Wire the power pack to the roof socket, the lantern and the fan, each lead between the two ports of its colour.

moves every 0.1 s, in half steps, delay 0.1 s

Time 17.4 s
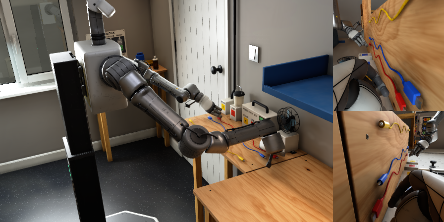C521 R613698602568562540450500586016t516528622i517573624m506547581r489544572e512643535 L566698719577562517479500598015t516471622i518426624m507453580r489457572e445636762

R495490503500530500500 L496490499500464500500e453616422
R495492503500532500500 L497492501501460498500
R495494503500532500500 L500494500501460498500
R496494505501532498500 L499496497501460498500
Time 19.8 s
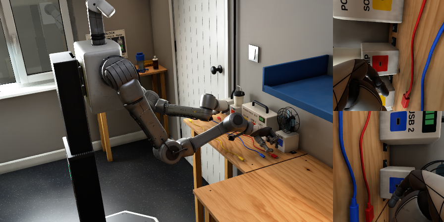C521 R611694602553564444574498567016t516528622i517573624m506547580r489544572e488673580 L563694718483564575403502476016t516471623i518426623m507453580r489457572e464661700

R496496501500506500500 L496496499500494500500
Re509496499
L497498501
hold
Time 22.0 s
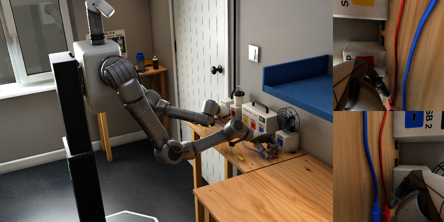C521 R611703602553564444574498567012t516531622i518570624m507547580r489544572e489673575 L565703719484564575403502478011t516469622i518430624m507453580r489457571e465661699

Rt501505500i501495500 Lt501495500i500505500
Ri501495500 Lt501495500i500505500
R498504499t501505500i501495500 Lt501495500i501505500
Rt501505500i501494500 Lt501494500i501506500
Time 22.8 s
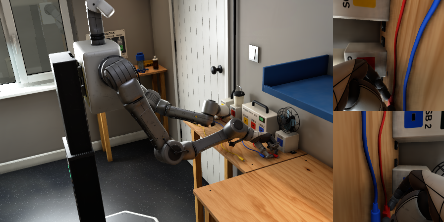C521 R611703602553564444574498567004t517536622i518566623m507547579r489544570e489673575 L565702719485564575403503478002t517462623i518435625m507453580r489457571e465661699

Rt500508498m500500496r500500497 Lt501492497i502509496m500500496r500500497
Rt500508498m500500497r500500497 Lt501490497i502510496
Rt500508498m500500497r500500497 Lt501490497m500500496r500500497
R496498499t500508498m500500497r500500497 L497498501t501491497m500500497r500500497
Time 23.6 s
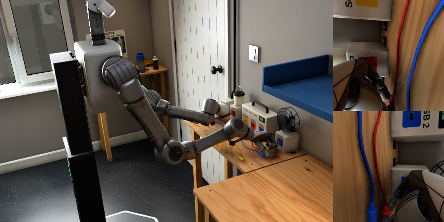C521 R611701601552564444574498567004t517536622i519565623m507547570r489544563e489673575 L565700719484564575403502478001t518462622i519436624m507453572r489456564e464661700

R491468503t500503499r500501499 L480460492m500499498r500499498
R484468505497496501500t500503499m500501501r500501501 L460458481501498496500r500499499
R477468507497490501500 L438462470503496490500i501505497m500499500r500499500
R468472509500484500500 L420472460505492485500t500494498i501506497e444536497
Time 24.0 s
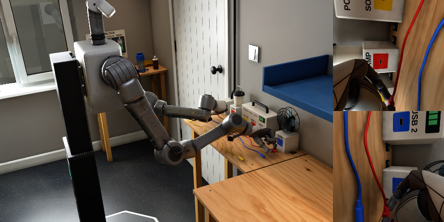C521 R608694602554564445572499570005t517536622i519566624m507548570r489546563e488673572 L557692716486564575403506477002t518462623i518436624m507452570r489455562e458666701

R463476509500482500500 L411484455506490481500i501507497m500500499r500499499e439536493
R462482509499480502500t500504499i500496499 L407496454507490479500t501492497
R461484511499480502500t500505499i500495498 L409506455508490480500t501491497i502508497m500499498
R458486512500478500500t500504499i500496498 L411516455508488480500t501491496i502509496r500500499
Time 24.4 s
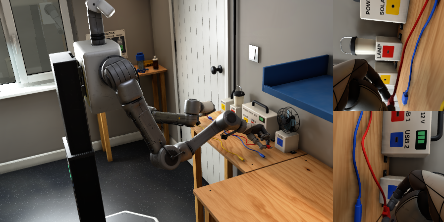C521 R601690605561564453561500579005t517536622i518565624m507548570r489546563e484674564 L538691706491563577407521471001t518462622i519436624m507452569r489454561e442674699

R457488512500478500500t501505498i501496498r500500499 L415524457508490480500t501491497
R459486510499482502500i501495498m500500499 L427530465507492483500t501491497
R461486511499486502500t501507498i501494498m500500498r500501498 L443536474506492487500t501491497
R470486509500492500500i501493497 L466534483503494490500e481506494
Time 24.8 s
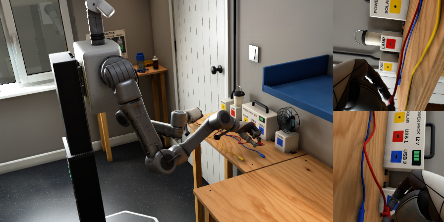C521 R592688607567564462549500587005t517536622i519565623m507548569r489546562e480674556 L523696698494560580412535467002t518462622i519436624m507451568r489454560e430678695

R479490508500496500500t501506498i501494498 L482528490
R487492507t500504499i500497499 L492518500
Rt500503499i500498499m500500501r500499501 Lt501492497i501507497
Rr500499502 Lt501495498i500505498
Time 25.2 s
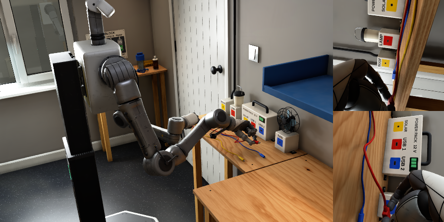C521 R590686609567564463548500588005t517536622i518566624m507548569r489546561e478674555 L521701697494560580413537466002t518462622i519436624m507451568r489454560e429679695

R498498499m500500502 L498498499t501496499i500504499m500501501r500500501
Lm500501502r500500502
Lm500501502
Lm500500502r500501501
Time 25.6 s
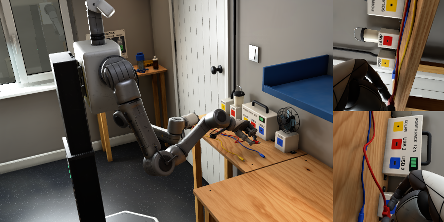C521 R590686608567564463548500588005t517536622i518566624m507548571r489546563e478674555 L521701697494560580413536466002t518462623i519436625m507452570r489454562e429679695

L499502502
L503508503501498498500
L505510506
L505510504
Rt500503499m500499501r500499501 L503508503m500500501r500500501
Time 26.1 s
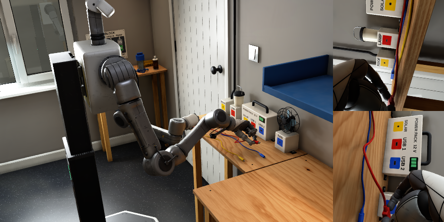C521 R590686608567564463548500588005t517536622i518566624m507548571r489546563e478674555 L522702698494560580414537466002t518462623i519436625m507452571r489455562e430679694

L501508503
L501510503t501495498i501505498
Rt500503499m500500501 L503510503t501494498i501506497m500500499
Rt500503499 L503512503m500500498r500499499
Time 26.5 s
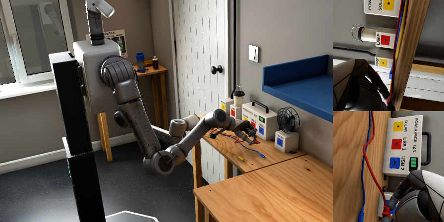C521 R589686608567564463548500588004t517536622i518566624m507547571r489545563e478674555 L523704698494560580414538466002t518462622i518436624m507452572r489455563e430678694

Rt500503499 Lt501493498i501507497m500500497r500499498
Rt500503499 L499506502499502502500t501493498i502509497r500499498
L497500501t501492497i502509496r500500498
L494492500t501493497m500499499
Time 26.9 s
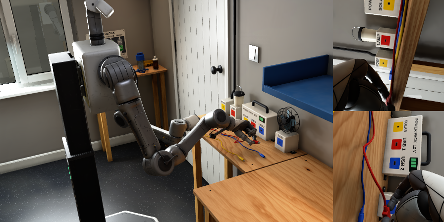C521 R590686608567564463548500588005t517536622i518566624m507547572r489545564e478674555 L523704698495560580414538466001t518461622i519436624m507452569r489454561e430679694

L490482499t501493497
L490480499t501494498i501507497
Lt500496499i500505499
Li500504499m500501502r500500501
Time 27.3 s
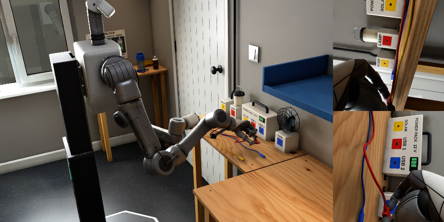C521 R590686608567564463548500588005t517536622i518566624m507547572r489545564e478674555 L522701698494560580413537466002t518462622i519436623m507451568r489454560e429679695

Lm500501503r500501502
Lm500501503r500501503
hold
R497496503t500504499i501496499r500500501 L498494499i501506498m500500502r500500502
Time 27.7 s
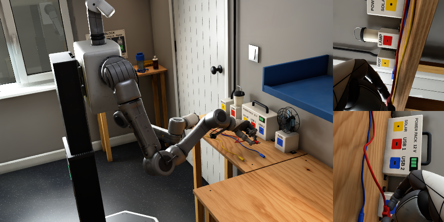C521 R590686608567564463548500588005t517536622i518566624m507547572r489545564e478674555 L522701698494560580413537466002t518462622i518436624m507452571r489455563e429679695

R498488508500498500500t500508497i501492497 L500482500t501491497i502510495m500500501r500500501
R498478514500496500500t501512495i502488495m500501498r500501499 L501466503t502487495i503514493m500500499r500499499
R498468527500492500500t501513495m500501497r500501498 L507450504499506502500t501486495m500499497r500499498
R497462537500486500500t501513495i502488495r500501497 L513442504499516504500t501487495r500499497
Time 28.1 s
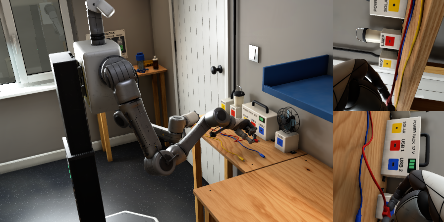C521 R590684611568564465546500589004t517536622i519565623m507548571r489545563e481673555 L523696698495560580413537467001t518462622i519437624m507452571r489454563e430678695

R495468542500480500500t501513495m500500498 L521446507499526504500t502485494i502514493m500499498
R494478544500478500500t501513495r500501498 L526456510500532506500t502482493i502517491e505494552
R493486542500478500500t501514495 L528470511500534506500t503480491i503519489m500500499e503492558
R494490540502478501500t501514495 L527478508500536506500t503477490i504521488
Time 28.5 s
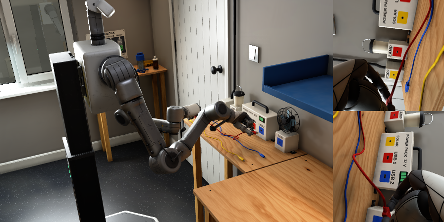C521 R589678620572564474533500594004t517536622i519564623m507548568r489546561e487670553 L529686699508560579407532484001t518461622i519437623m507451569r489454561e431677705

R494494538501478503500t501514495 L527482508500538506500t503474488i505523486
R495498536501478503500t501516494i502486494 L529488509500538506500t504472486i506526483
R495502536502478501500t501515494i502487494m500501499 L529492509500536506500t504472486r500500499
R496502534500478500500t501515494 L529494509500536506500t504472486
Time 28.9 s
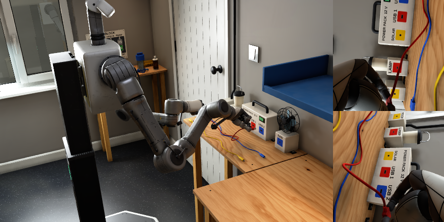C521 R589678629575565487518500598004t517537622i519564623m507548568r489547560e491667551 L536683700526561575404527511001t518461622i519437623m507451568r489454561e430675716

R494504534500480500500t501514495i502489495 L531496510500536506500t504472486
R494506534502480501500t501515494i502488494 L530500511502536507500t504472486e508470568
R496506534502478501500t501514495i502489495 L530500511502536507500t504472486
R496508532501478503500t501515494i502488494 L530502511502536507500t504472486
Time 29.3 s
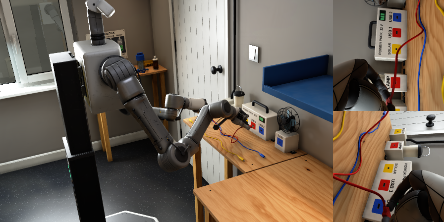C521 R588679636576565498502500600004t517536622i519564623m507549567r489547560e496664549 L543683702541562567409522536001t518461622i519437623m507451568r489454560e431669730

R497510530501480503500t502518493i503485493 L531504510502536507500t504472486
R496510532502480501500t502521491i503483491 L531506510502538507500t504472486
R496510532500480500500t502520492i503484492 L532506512503538505500t504472486
R498510533500480500500t501515494i502488495r500500499 L534508513503536505500t504472486
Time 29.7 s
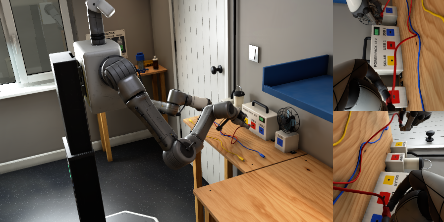C521 R588682644575565510488499599004t517537622i519564623m507549567r489547560e502659548 L551684703555563556421516559001t518461622i519437623m507451568r489454560e434661742

R498512533499480502500t502517493i503485493 L534510513505536506500t504472486
R499514531501480503500t501515494i502488495e532480506 L534510511505538506500t504472486
R499516531502480501500t502518493i503485493e531480510 L536512511505538506500t504472486i506526484
R499518531500480500500t501517493i502486494 L538514512505536504500t504472486
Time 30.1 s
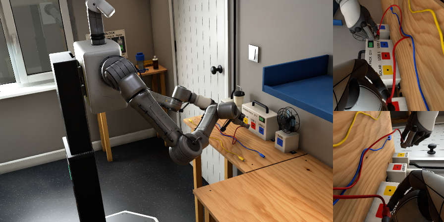C521 R588685651572566521473499596004t517537622i519564623m507549567r489547559e508655549 L559687705565563542439511579001t518461622i519437623m507451568r489454560e441650753

R502516532500480500500t501515494i502488495 L539516514505536504500t504472486
R504520533501482503500t502518493i503485493r500500501 L539518514505534504500t504472485
R509520530501486503500t502520491i504482491 L541520515505526504500t504472485
R512520527500490500500t502523489i504480489 L539520514503518503500t504472485
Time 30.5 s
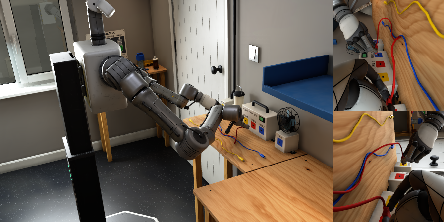C521 R589690659569566530461499592004t517537622i520564624m507549567r489547560e515649551 L568690707573563527461506592001t518461622i519437624m507451568r489454560e450638757

R515514519t503525488i500477487 L532512512t504472485
R517506514t503524489i497479488 L524504510t504472485
R509500505t503522490i503481490 L513500506t503474487i505524485m500500499
Rt502517493i502486494m500500499r500501499 Lt503479490i504519489r499499499
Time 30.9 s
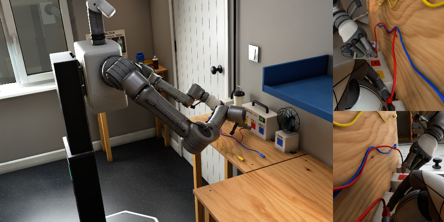C521 R593693663568566532457499591004t517537622i519564623m507549567r489547560e518648555 L575693710573564524466504594001t518461622i519437624m507451568r489454560e455635756

Rt502513495i502490496 Lt502485493i503514493m500499498
Rt502513495 Lt502487494i502512494m500500499
Rt502513494i502489495m500500501r500499500 Lt502487495
Lt502487495m500500501r500500501
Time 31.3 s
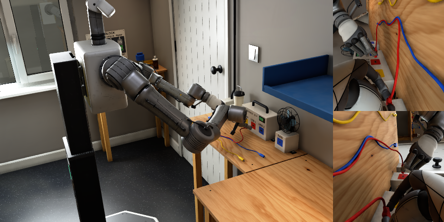C521 R593693663568566532458499591004t517537622i519564624m507549567r489548559e518647555 L575693710573564524466504594001t518461622i519437624m507451566r488453559e456635756

L499498497
R497500501 L499500497
hold
R498498499
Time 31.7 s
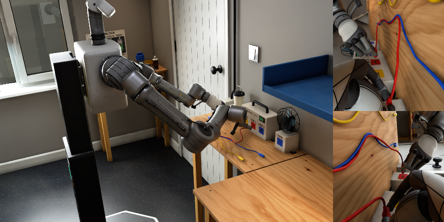C521 R593693663568566532458499591004t517537622i519564624m507549568r489547559e518648555 L576694709573564524465504594001t518461622i519437624m507451567r488453560e456635756

hold
hold
R502498501
R506496500
R508496500 L499498502
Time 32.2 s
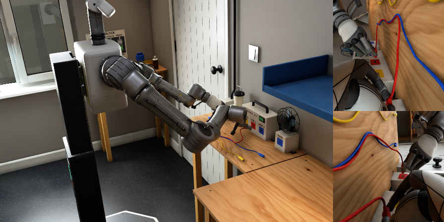C521 R593693663568566532458499591004t517537622i519564624m507549568r489547559e519647556 L576694709573564524465504594001t518461622i519437624m507451567r488453560e456635756

R506498500 L501498503
R504498501 L503496503
R501498503 L504496501
R501498503 L504498501
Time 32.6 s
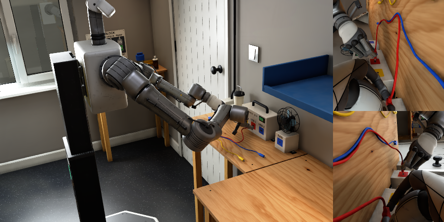C521 R595693663568566532458499591004t517537622i519564624m507549568r489547559e520646556 L576694710573564524466504594001t518461622i519437624m507451567r488453560e456635756

R504498501 L504498501
hold
R501498503 L501496503
R501498503 L503498503
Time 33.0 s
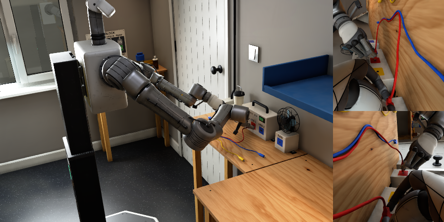C521 R596693663568566532458499591004t517537622i519564624m507549568r489547559e521646557 L577694710573564524465504594001t518461622i519437624m507451567r488453560e457634755

R503496503501502503500 L504498501498500499500
R507498504503506503500t502515495i502488495r500500501 L506498502496498499500t503485494i503513494
R509500505505508506500t502518493i503486493 L507498504492496500500t503482492i503516492
R511500506503508503500t502521492i503483492 L507498504492496500500t503479491i503518490
